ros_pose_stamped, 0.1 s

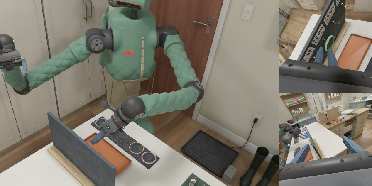R 584 -661 1183, 95 18 -24, 18 -98 -3, 110. L 867 -353 1037, -1 -69 -72, -67 54 -50, 16. Camera 1564 -424 1799, -76 25 -60, 26 96 8
right_pose: {position: {x: 0.5845, y: -0.6614, z: 1.1831}, orientation: {x: -0.785, y: -0.062, z: -0.613, w: 0.064}}
right_gripper: {position: 0.1100}
left_pose: {position: {x: 0.8675, y: -0.3529, z: 1.0367}, orientation: {x: 0.333, y: -0.866, z: 0.345, w: 0.140}}
left_gripper: {position: 0.0158}

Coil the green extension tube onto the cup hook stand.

right_pose: {position: {x: 0.5844, y: -0.6617, z: 1.1829}, orientation: {x: -0.785, y: -0.062, z: -0.614, w: 0.064}}
left_pose: {position: {x: 0.8663, y: -0.3578, z: 1.0308}, orientation: {x: 0.333, y: -0.866, z: 0.345, w: 0.140}}
